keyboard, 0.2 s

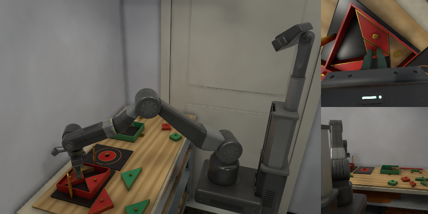R -385 832 996, 0 100 0, -36 0 93, 11. Base. Camera 896, 0 43 90, 100 0 0

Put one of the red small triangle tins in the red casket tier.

> f2 s1 x11
